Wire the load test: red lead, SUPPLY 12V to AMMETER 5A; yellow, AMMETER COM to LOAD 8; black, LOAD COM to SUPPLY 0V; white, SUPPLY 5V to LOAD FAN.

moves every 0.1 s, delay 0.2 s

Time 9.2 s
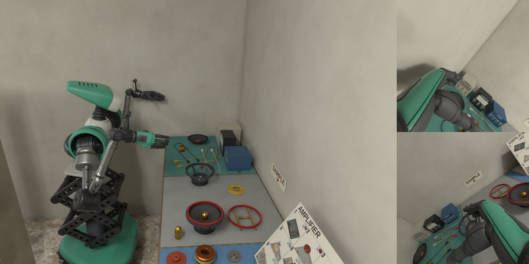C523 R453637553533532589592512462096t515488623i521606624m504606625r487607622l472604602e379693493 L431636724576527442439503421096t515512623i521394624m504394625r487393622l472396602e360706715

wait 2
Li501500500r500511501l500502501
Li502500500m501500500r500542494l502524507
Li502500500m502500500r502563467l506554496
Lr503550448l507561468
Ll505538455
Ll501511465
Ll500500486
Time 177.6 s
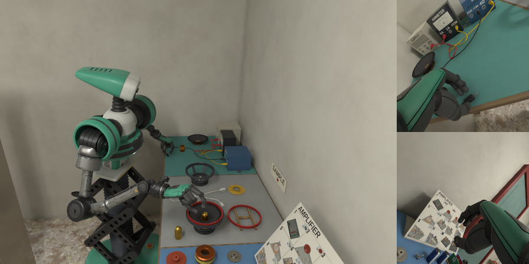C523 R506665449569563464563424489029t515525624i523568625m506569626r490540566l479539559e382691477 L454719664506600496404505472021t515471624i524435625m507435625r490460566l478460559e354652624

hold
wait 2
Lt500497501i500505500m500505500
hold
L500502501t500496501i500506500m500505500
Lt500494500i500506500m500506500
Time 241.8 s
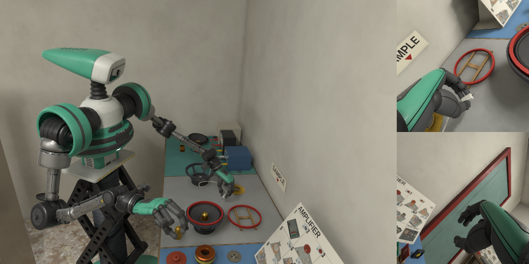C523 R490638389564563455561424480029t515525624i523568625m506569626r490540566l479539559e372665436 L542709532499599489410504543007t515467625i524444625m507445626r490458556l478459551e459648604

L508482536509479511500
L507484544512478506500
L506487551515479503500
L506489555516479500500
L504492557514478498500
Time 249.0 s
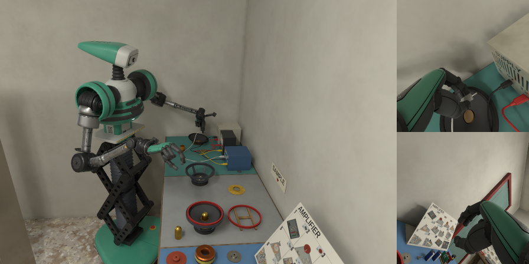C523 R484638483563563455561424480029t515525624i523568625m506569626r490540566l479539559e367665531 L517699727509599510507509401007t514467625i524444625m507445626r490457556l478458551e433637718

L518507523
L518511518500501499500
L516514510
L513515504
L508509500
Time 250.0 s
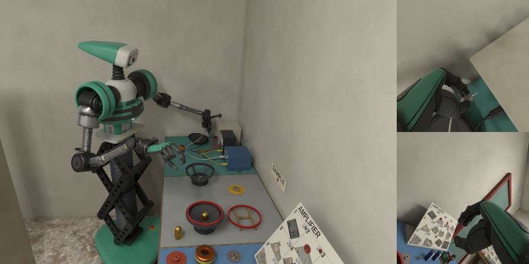C523 R484638483563563455561424480029t515525624i523568625m506569626r490540566l479539559e367665531 L529706740511599509505509401007t514467625i524444625m507445626r490457556l478458551e442638715

L512510499500501499500
L510509500
L507507500
L506504500
L505502500
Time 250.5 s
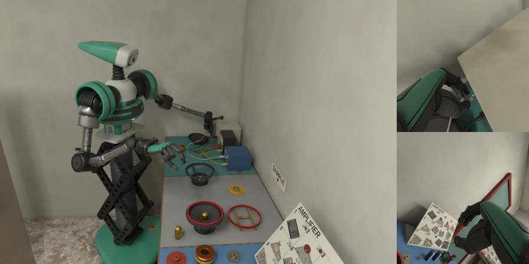C523 R484638483563563455561424480029t515525624i523568625m506569626r490540566l479539559e367665531 L534710740512599509504509400007t514467625i524444625m507445626r490457556l478458551e446640711

L505500501
L506499501
L506499500
L504500500
hold
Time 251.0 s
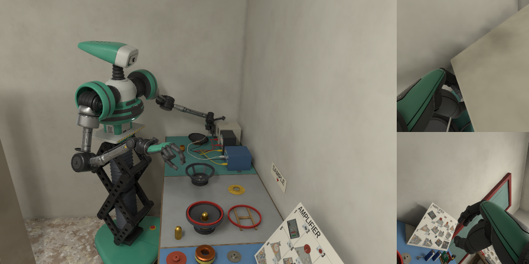C523 R484638483563563455561424480029t515525624i523568625m506569626r490540566l479539559e367665531 L537711740512599509504509400007t514467625i524444625m507445626r490457556l478458551e449641709

hold
hold
L502500500501500498500t505460480i496519491m498520488r500500501
L503500500501500496500t509447464i494527485m497528481
L504500499t510446462i495528484m497529480
L505499499i496529483
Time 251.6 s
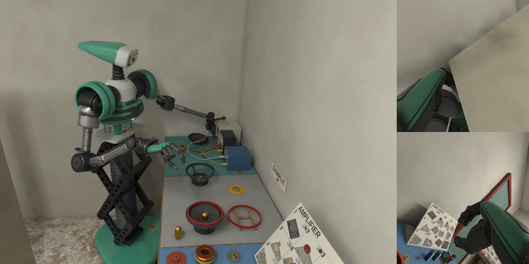C523 R484638483563563455561424480029t515525624i523568625m506569626r490540566l479539559e367665531 L538711740513599510504509401007t514467624i522444625m506445626r490457556l478458551e450641708

L507499498r500500499
L507499497i494528484
L508499496
L509499496
L508500497
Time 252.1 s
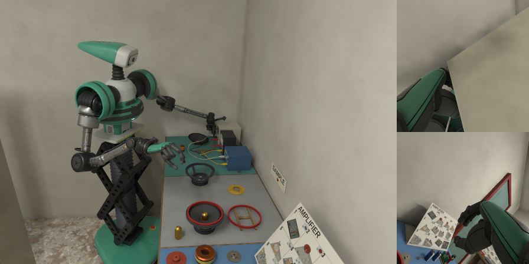C523 R484637483564563455561424480029t515525624i523568625m506569626r490540566l479539559e367665531 L539711740515598510505510401006t514466624i524445625m506445626r490457556l478458551e451642707

hold
hold
L502500499t508450466i494527485m497528482
L500500500t507455473i495524488m498525485r499499499l500500499
L499500501t505461479i496520490m498521487r499499498l500499498
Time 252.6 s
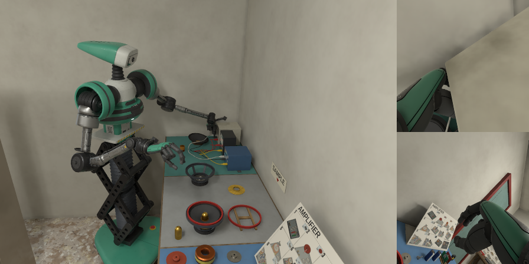C523 R484637483564563455561424480029t515525624i523568625m506569626r490540566l479539559e367665531 L540711740514598510505510401006t514465624i523444625m506445626r490457556l478458551e452642706

Lt503467485i496516493m498518490
L498500500500501498500t501475490i498513495m499514493r500499498l500499498
L496500500t500483494i499509496m499511495
Lt499491498i500505498m498507497r500499499
L497500499500500499500t498492498i499504498m499506497r500500501l501501501
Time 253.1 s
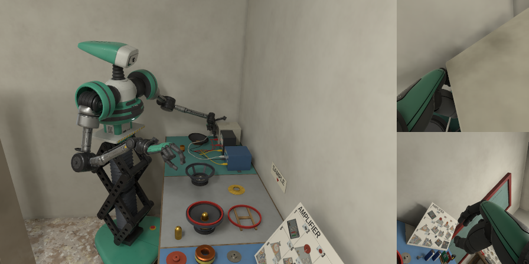C523 R484638482563563455561424480029t515525624i523568625m506569626r490540566l479539559e367665531 L540711740515598510505509401007t514466624i522444625m507445626r489457554l478457549e450642707

L497500499t499493498i500503499m499505498r500500502l501501502
Lt499493498r500501503l501502503
L498500500500500501500t499494498i499503499m499504498r500501504l501502504
Lr500502504
Lt499494499i499502500r500501503l501501503
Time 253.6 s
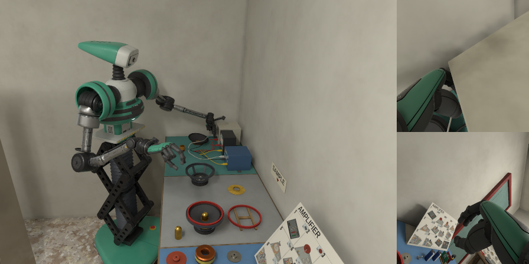C523 R484638483563563455561424480029t515525624i523568625m506569626r490540566l479539559e367665531 L539711740518598510504509401009t516468625i524443625m507444626r490457555l478458550e449642708

Lt499490498i499505499m500506498r500501503l501501503
L499500500t501472489i497514495m499514493
L500500500t505454474i495523488m498524485r499500500l500499500
L502500498t508445460i494529483m498529479r500499498l500499498
L503499498t508446461r500499497
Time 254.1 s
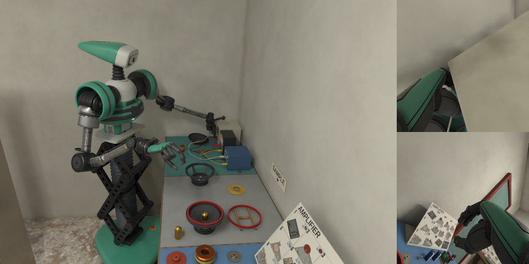C523 R484638483563563455561424480029t515525624i523568625m506569626r490540566l479539559e367665531 L539711740518598510504509401007t515467625i523444626m506445626r490459561l479460555e449642708

L505499497m497530479l500499498
L506499497i494529483r500499497l500499498
L507499497l500499498
L509499497
hold
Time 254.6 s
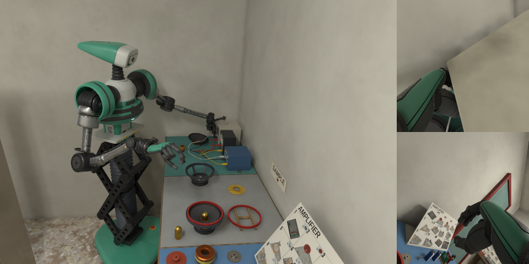C523 R484637483564563455561424480029t515525624i523568625m506569626r490540566l479539559e367665531 L540711740517598510505510401006t515465624i523444625m506445626r490457557l478458552e450642707

hold
hold
L509500496
L511500495
Lt511446460m497530479
hold
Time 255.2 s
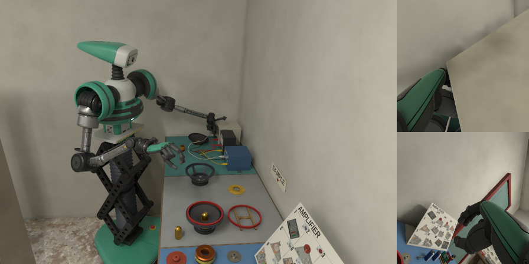C523 R484637483564563455561423480029t515525624i523568625m506569626r490540566l479539559e367665531 L540711740516598511505510401006t514465624i523444625m506445626r490457556l478458551e451642706

hold
L507499497
L503499499
L501500500
L499499500e496496507
L499499499
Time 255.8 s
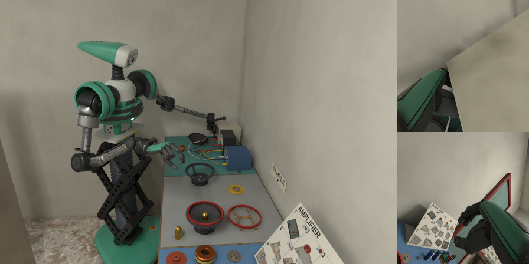C523 R484637483564563455561424480029t515525624i523568625m506569626r490540566l479539559e367665531 L540711740517598510505510401006t515465624i523444625m506445626r490457556l478458551e451642707

L499500499
hold
hold
L501499499t506455474i495523489m498523486
L501499500t501483494i499508497m499509496
L501499500t500501500i499500500m500499500
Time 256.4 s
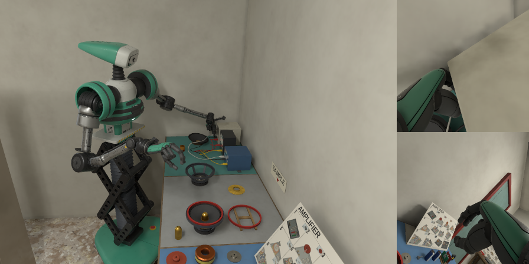C523 R484638483563563455561424480029t515525624i523568625m506569626r490540566l479539559e367665531 L539711740518598510504510401006t516465624i523444625m506445626r490457556l478458551e450641709

L501500500t500501500i499499500
Lt500501500i499498500m500498500
L500498500t500501499i500498499m500498499
L498491500t500504499i500495499m500494499r500501501l500501501
L495482500t500508500i500489500m500489499r500502504l500500503
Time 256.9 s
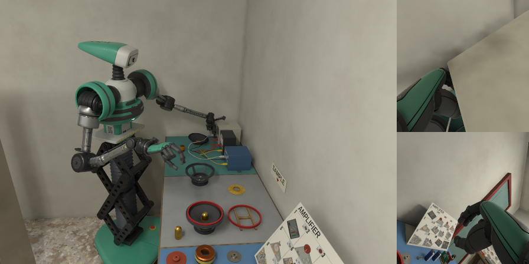C523 R484638483563563455561424480029t515525624i523568625m506569626r490540566l479539559e367665531 L540711740517598510504509401011t515468625i524442626m506443626r490457556l478458551e450641708

L492474500499497499500t500511500i500485500m500486500l501502505
L490470499497494498500t500514500i500484500m500484500r500502504l500501503
L488465496495490496500t500511500i500489500m500488500r500501505l501502504
L485460490492487493500
L483455484489487489500r500499503l501501503
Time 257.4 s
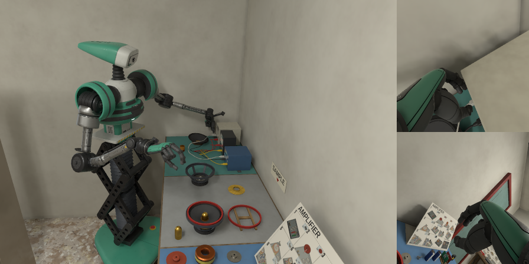C523 R484638483563563455561424480029t515525624i523568625m506569626r490540566l479539559e367665531 L537701740519598509508508401038t515480624i523426625m506427626r490460561l478460555e446638713

L482451481487489486500r500500502
L479449481486494481500l500500501
L476449484489500477500r500500501
L473457490496506475500e439518491
L473466495503511476500e435514486
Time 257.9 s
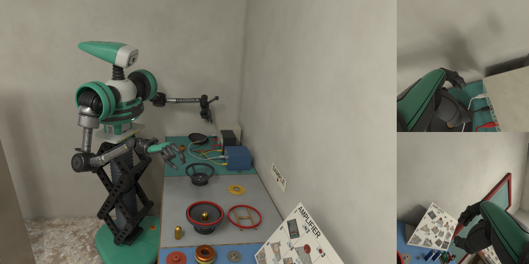C523 R484638483563563455561424480029t515525624i523568625m506569626r490540566l479539559e367665531 L529678731539592495525484404052t515487624i523420625m506420625r490460566l479461559e431639718

L474479498511514479500e435507483
L475491498517516484500
L474507497521515490500
L472518495522513494500
L471525491521509496500e456504467
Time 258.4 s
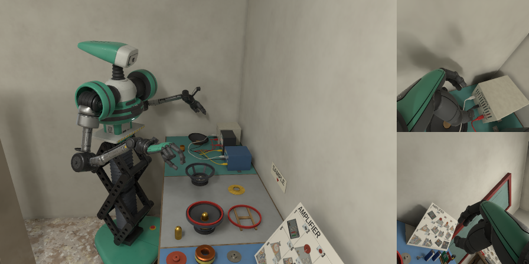C523 R484638483564563455561424480029t515525624i523568625m506569626r490540566l479539559e367665531 L517662727569572489498487401052t515487624i523420625m506420625r490460566l479461559e399644712

L470526489518504497500
L471521487513499496500
L474514486509495495500
L484508491
hold
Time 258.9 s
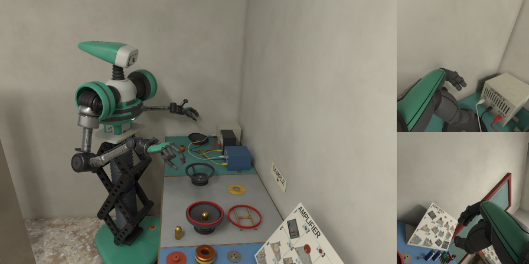C523 R484638483563563455561424480029t515525624i523568625m506569626r490540566l479539559e367665531 L502673723573568504486521403052t515487624i523420625m506420625r490460566l479461559e377646695

hold
hold
hold
hold
hold
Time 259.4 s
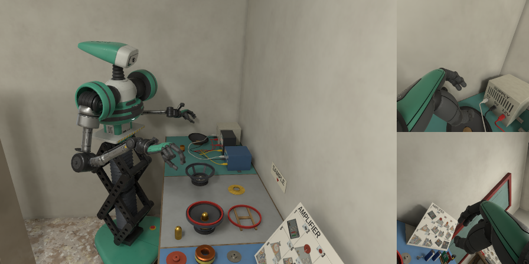C523 R484638483563563455561424480029t515525624i523568625m506569626r490540566l479539559e367665531 L498675721575565509490525404052t515487624i523420625m506420625r490460566l479461559e374648687

hold
L500500500
hold
hold
hold
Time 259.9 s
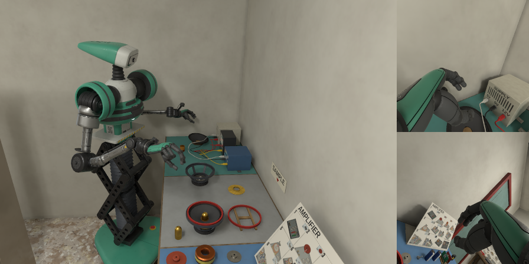C523 R484638483563563455561424480029t515525624i523568625m506569626r490540566l479539559e367665531 L498675721575565509490525404052t515487624i523420625m506420625r490460566l479461559e374648687

hold
hold
hold
hold
hold
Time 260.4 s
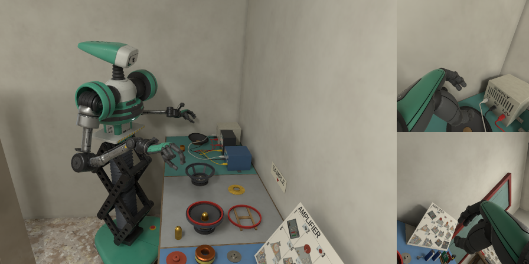C523 R484638483563563455561424480029t515525624i523568625m506569626r490540566l479539559e367665531 L498675721575565509490525404052t515487624i523420625m506420625r490460566l479461559e374648687

done
